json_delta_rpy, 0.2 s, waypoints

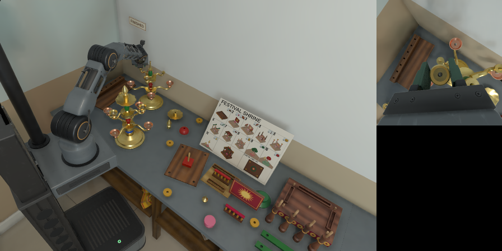R 626 397 1043, 36 56 -74, 84 -54 0, 40. Base. Camera -87 -790 1879, 51 50 -70, 76 -64 9

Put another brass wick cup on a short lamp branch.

{"arm": {"position": {"x": 16.3, "y": 23.8, "z": -6.2}, "grip": 0.38}}
